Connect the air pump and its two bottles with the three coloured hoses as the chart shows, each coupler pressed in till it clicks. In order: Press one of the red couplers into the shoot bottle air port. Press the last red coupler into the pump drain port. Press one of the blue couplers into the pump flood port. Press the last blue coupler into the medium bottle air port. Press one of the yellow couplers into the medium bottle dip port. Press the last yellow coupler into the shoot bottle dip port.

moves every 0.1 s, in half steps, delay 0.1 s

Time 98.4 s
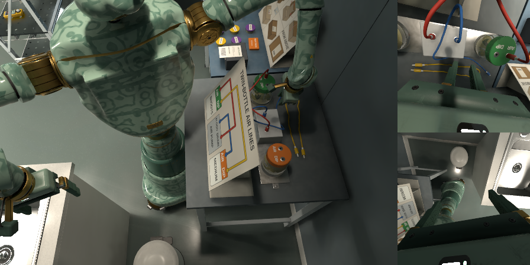C562 R400662290500600501407500464110e334615317 L570729409492598519500481598028e565614437

L514488552500470477500
L517490552499470478500
L520494555500470480500
L521496557500470480500
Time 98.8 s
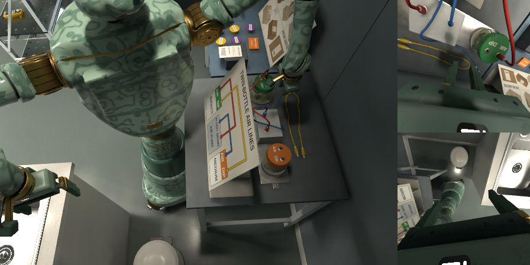C562 R400662290500600501407500464110e334615317 L573727420505598519475483595028e561605436

L522500559500468480500
L524502562500468480500
L529506561503470480500
L530512563504470479500
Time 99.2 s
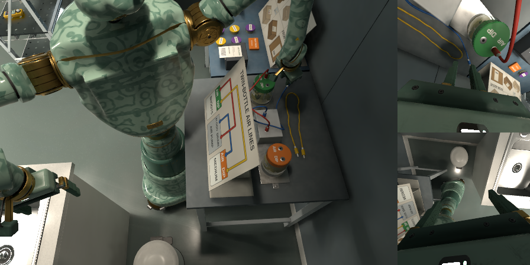C562 R400662290500600501407500464110e334615317 L578727432515597521451489586028e559603439

L533516563504470479507
L536522563505472481500
L539528561510472480507
L538536557510472480500
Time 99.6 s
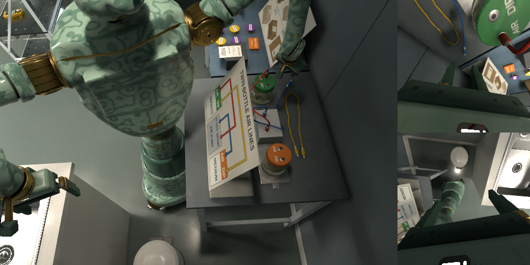C562 R400662290500600501407501464110e334615317 L585731446523593529432494573035e560608444

L537544552513472480507
L534554547515472481500
L529564538517474482507
L523570527516478485500
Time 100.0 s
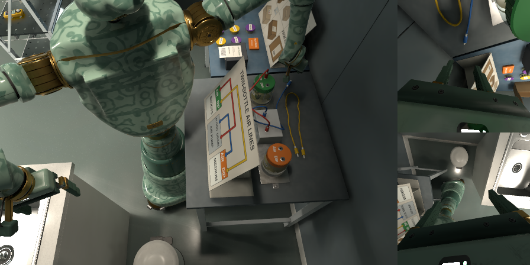C562 R400662290500600501407501464110e334615317 L593740457529586542418499557049e565621445

L515566513516482491500
L506560505514486492500
L501544502509490496500
hold
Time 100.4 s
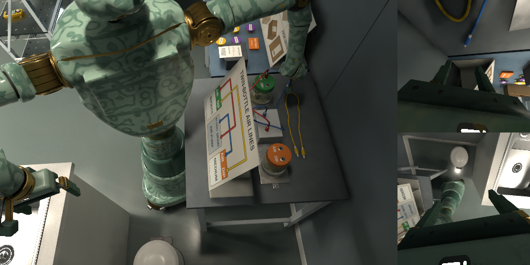C562 R400662290500600501407500464110e334615317 L596755462528578556411500545056e567641445

L499504498502498499500
hold
hold
hold
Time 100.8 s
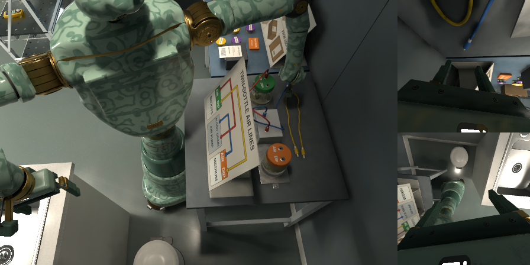C562 R400662290500600501407500464110e334615317 L596757461528576558410500543056e567645445

L501520502500500500475
L501540504
L502550506
L502550503
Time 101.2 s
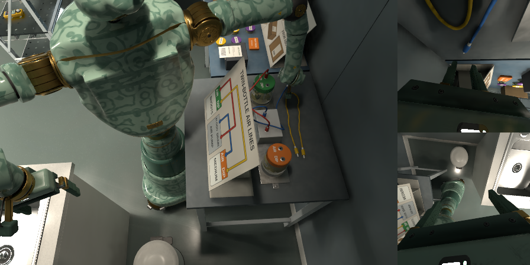C562 R400662290500600501407500464110e334615317 L596760461528576558410500543032e567649445

L501544502
L500534500
L500526500
L500518500
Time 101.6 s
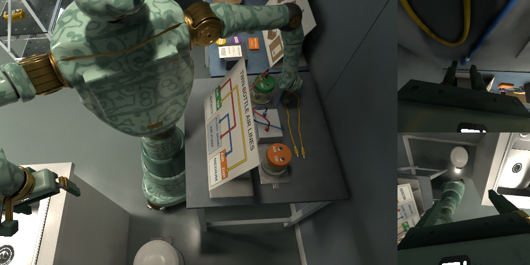C562 R400662290500600501407500464110e334615317 L597770462528576559410500543031e565659444

L500510500
hold
hold
L500502500498500501469
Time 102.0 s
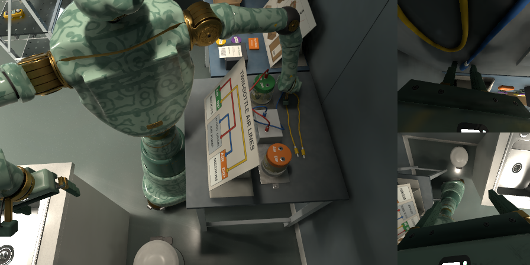C562 R399662290500600501407501464110e334615317 L596773462528576559410500543031e565661444

hold
hold
hold
hold
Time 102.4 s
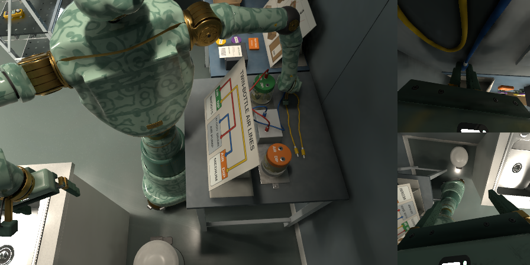C562 R399662290500600501407500464110e334615317 L596773462528576558410499543013e565661444

hold
L500472497496502501500
L501442492491504504500
L498420484488506507500
L495414474485510507500
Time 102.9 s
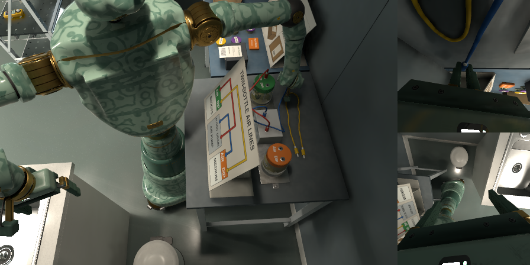C562 R400662290500600501407500464110e334615317 L597766461527579554411500545013e566653445

L497406462483514508500
L496404452481516512500
L495406441482518513500e484394502
L492410433482520513500e476404505
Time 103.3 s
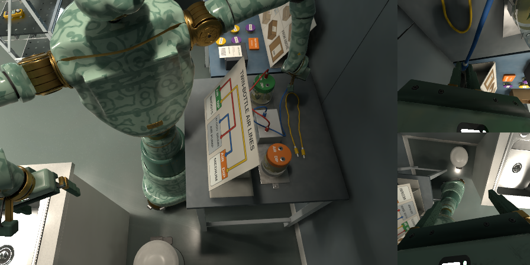C562 R400662290500600501407500464110e334615317 L596746452527587541416501554013e567630445

L490414427482522513500
L489422423482522516500
L487430414483522518500
L487438407485522519500
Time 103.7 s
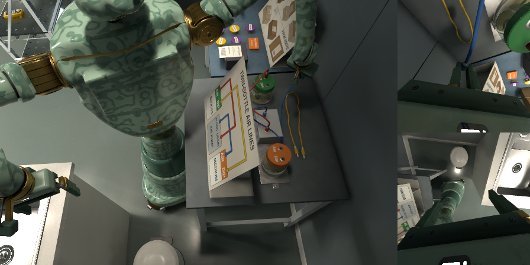C562 R400662290500600501407500464110e334615317 L595730438524593527424501565013e561611445

L485450401486524521500e488478504
L481460396487524522500e498500507
L480470395488524524500e508520504
L479478393489522526500
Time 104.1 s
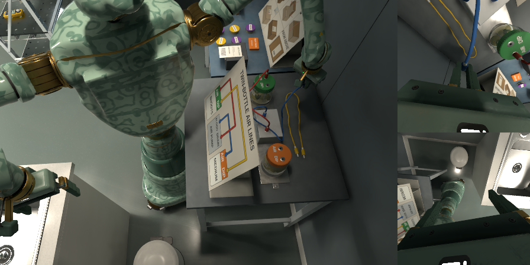C562 R400662290500600501407500464110e334615317 L592718414511599512438497578013e559606445

L478486391489520528500
L473494395487520530500
L469500400486518531500
L471504409483514531500
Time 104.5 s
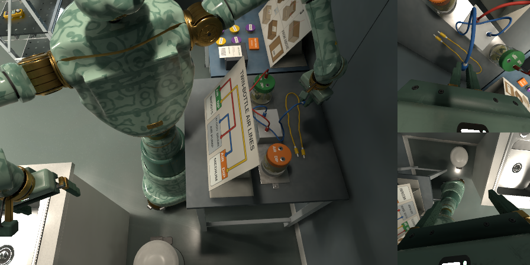C562 R400662290500600501407500464110e334615317 L586716391491600504452492588013e564617443

L470508417483512531500
L469510426484510532500
L468512434483506533500
L468512441483504533500
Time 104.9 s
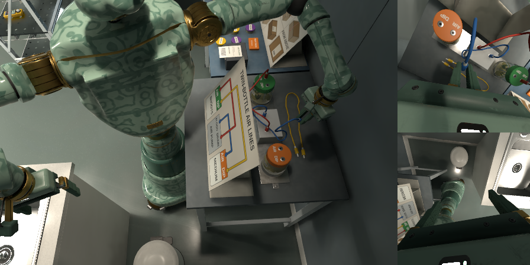C562 R400662290500600501407500464110e334615317 L579717374467594493462493592013e569639441

L468514449481502532500e497582472
L468516454481502532500
L467520460481500532500
L469522466483500531500
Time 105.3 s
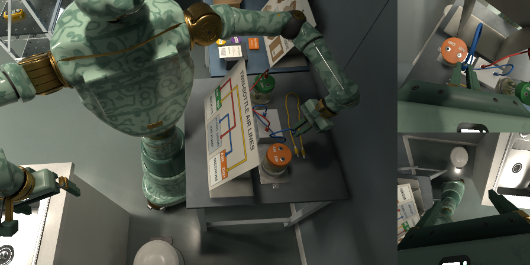C562 R400662290500600501407500464110e334615317 L572721362445582482465497594013e568658435

L472524476485500527500
L476526485489500521500
L480528493492500516500
L485526497494502512500
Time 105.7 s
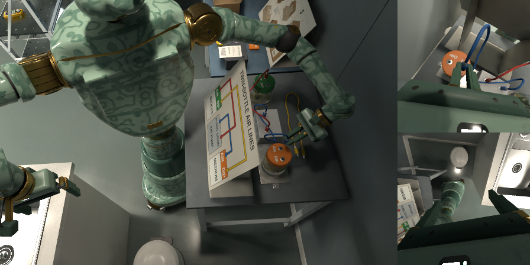C562 R400662290500600501407500464110e334615317 L566726357431568475466500594013e566669431

L493516500496500508500
L498506501
L498500501500500500500
hold
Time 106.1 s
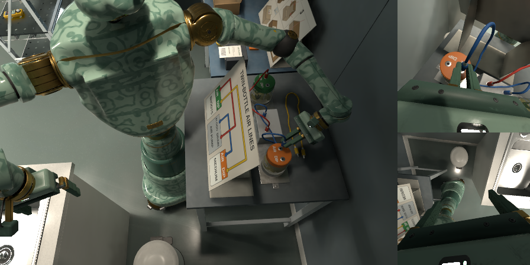C562 R400662290500600501407500464110e334615317 L565729357428564473466500594013e564673429

hold
L497506500
L496512498500500503500
L497514500
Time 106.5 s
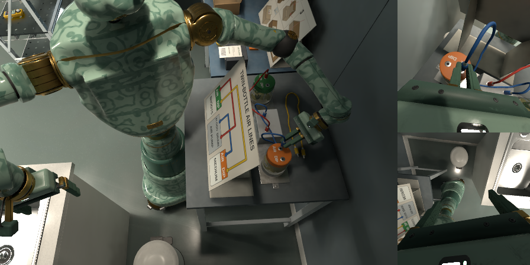C562 R400662290500600501407500464110e334615317 L564730357428564474466500594013e564673429

L500514500
L500512500
L500510500
L500510500
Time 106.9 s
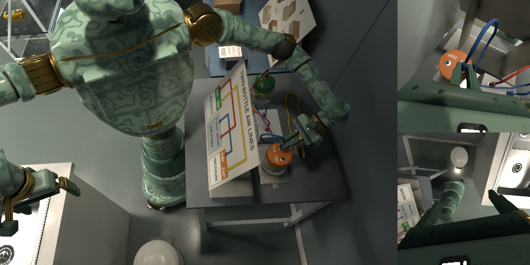C562 R400662290500600501407500464110e334615317 L564733357427563473466500594013e563675427

L500512500
L500516500
L500518500
L500520500
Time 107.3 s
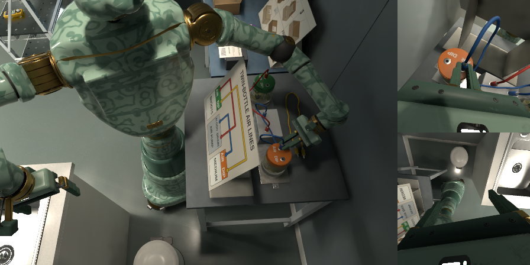C562 R399662290500600501407500464110e334615317 L564735357427562473466500594013e563677426

L500522500
L500520500
hold
L500508500
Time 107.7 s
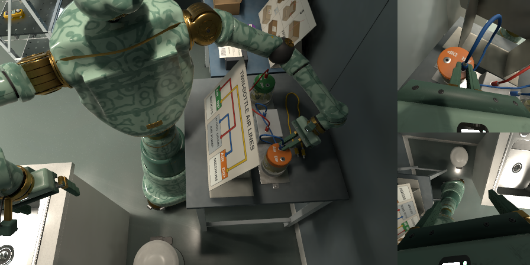C562 R399662290500600501407501464110e334615317 L564737357426562473466500594013e562678425

L500504500
L500500500
L500498500
hold
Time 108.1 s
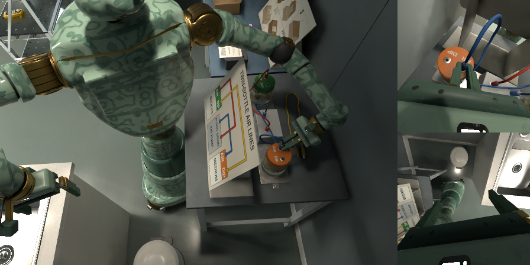C562 R400662290500600501407500464110e334615317 L564737357427563474466500594013e562678426

hold
L500498500500500500515
hold
L500498500
hold
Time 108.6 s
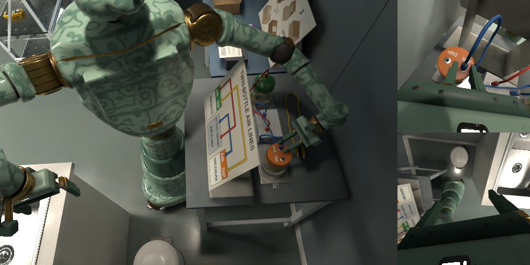C562 R400662290500600501407500464110e334615317 L564737357427563474466500594028e562677426

L508490504500502497500
L520472510503506490500
L531458517505508484500
L536452521507510477500
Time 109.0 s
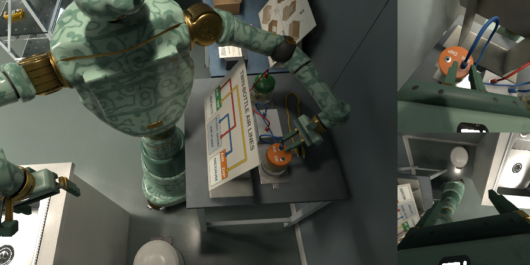C562 R400662290500600501407500464110e334615317 L566734358428565476468500595028e563675426

L534454522508514471500
L530460520507514467500
L526468518506514465500
L521474517507516467500
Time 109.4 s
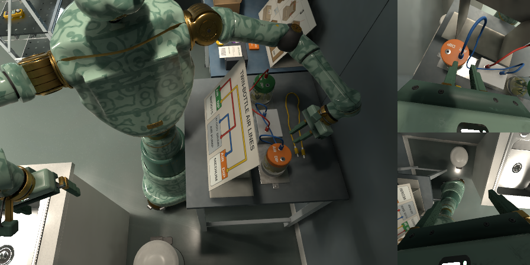C562 R400662290500600501407500464110e334615317 L573725362439578484476501597028e567666430

L517480515506518468500
L515484513503520468500
L514488512503524468500
L512490509503524470500
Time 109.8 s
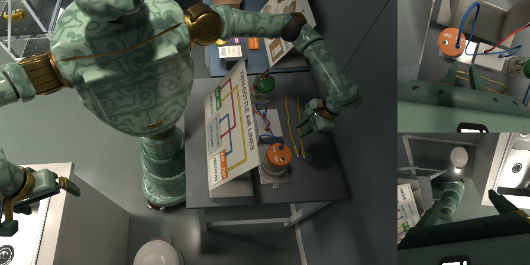C562 R400662290500600501407500464110e334615317 L577720365459591494488501599028e568658434

L510494507499526473500
L509496506498528474500
L508496504496528475500
L507498502495530476500
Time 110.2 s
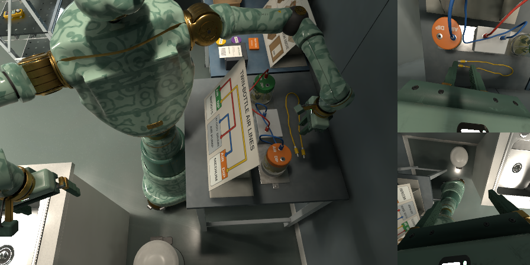C562 R400662290500600501407500464110e334615317 L580719367482598500510501599028e569654436

L506500501495530476500
L506500501494530479500
L504502499493532480500
L506504498491532482500
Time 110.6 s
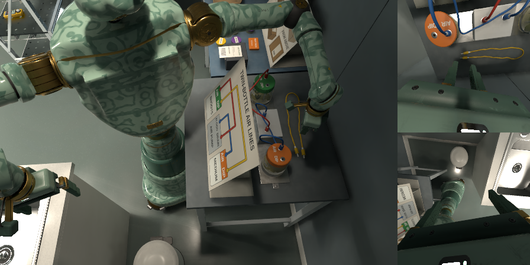C562 R400662290500600501407500464110e334615317 L582719367498600499529502596028e569649439

L506504498491532482500
L503506498489534483500
L503508498488534484500
L505508496488532484500
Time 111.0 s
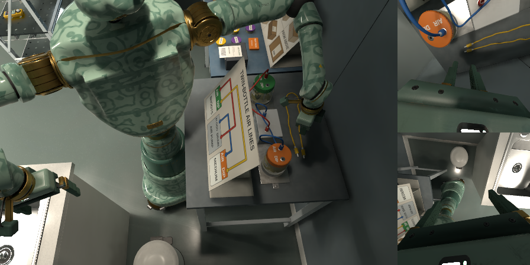C562 R400662290500600501407500464110e334615317 L583720367512599490554502584028e569640441

L503510498486532485500
L503512498485534487500
L503514498486534488500
L503516498486532488500
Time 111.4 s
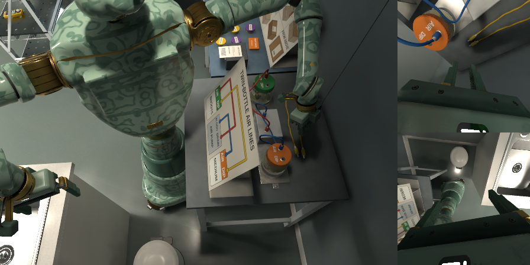C562 R400662290500600501407500464110e334615317 L584722367519596478571502570028e568631441

L504518499484532489500
L504520499483532491500
L506524501481532492507
L506530501481532492500
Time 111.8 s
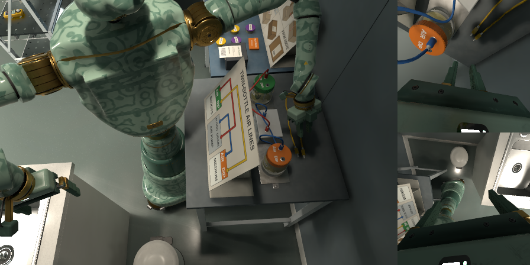C562 R400662290500600501407500464110e334615317 L586726366520590460588502548028e567628442

L507536502480532493508
L510542503480532493500
L510548503479532496507
L510556503479530496500
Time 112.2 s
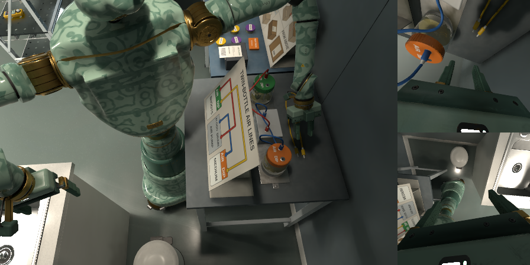C562 R400662290500600501407500464110e334615317 L587734367513582444597501525042e568633443

L511564504479528496507
L514566505478524497500
L512566506482518499500
L510562503486514498500
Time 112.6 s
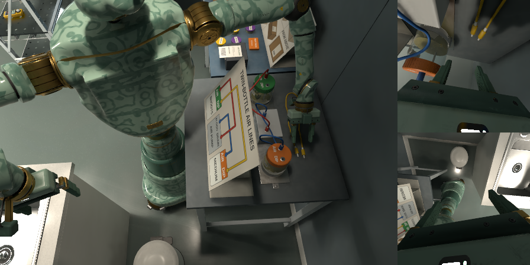C562 R400662290500600501407501464110e334615317 L589746368503573432600501506056e568648443

L506544501492510499500
L502518499
hold
L498498501
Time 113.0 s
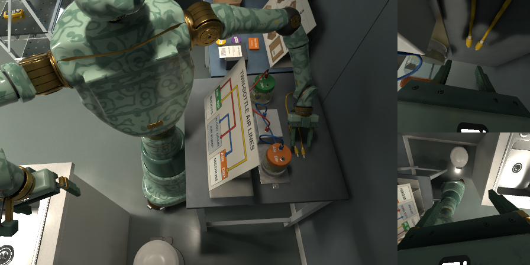C562 R400662290500600501407500464110e334615317 L590757368496566425600500496056e565661443

hold
hold
hold
L501528502500498500472
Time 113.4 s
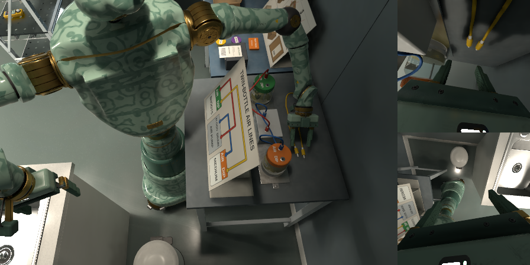C562 R400662290500600501407500464110e334615317 L590757368497566425600500496056e565661443

L502554503
L503562500
L503558500499498498500
L501546502
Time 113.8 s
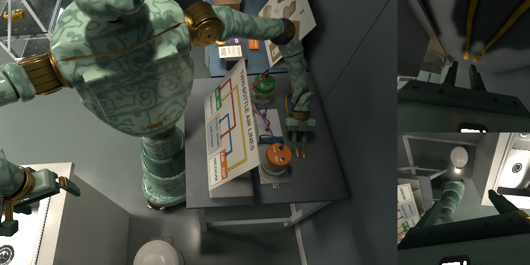C562 R400662290500600501407500464110e334615317 L590768368497566425600500496028e563670441

L500530503500498500472
L501516502
hold
hold
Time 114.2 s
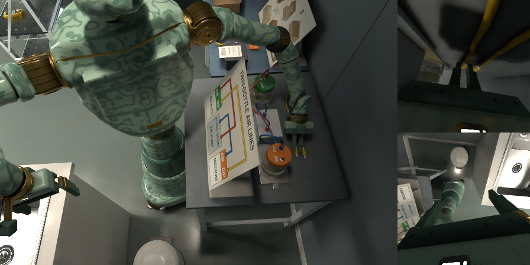C562 R399662290500600501407501464110e334615317 L590772368498565424600500497014e560677438

hold
L500478500510504500500
L497448500516510501500
L496420495514520502500
L491414494514528505500
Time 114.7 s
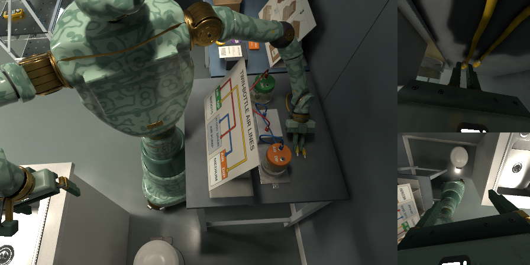C562 R400662290500600501407500464110e334615317 L590768368496570428600500494014e563670439

L491426494512528506500
L492446493508526507500
L494454492505524506500
L494456492505522504500
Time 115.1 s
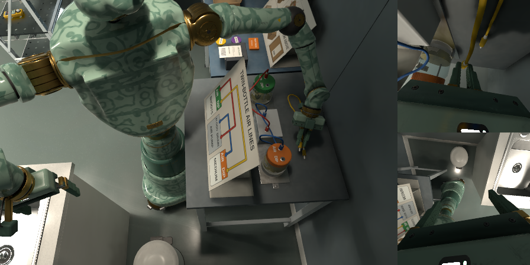C562 R399662290500600501407500464110e334615317 L589753367480574436597505475014e568657438

L493456490508520504500
L492458486510520503500
L492460486511518502500
L492462486514518502500
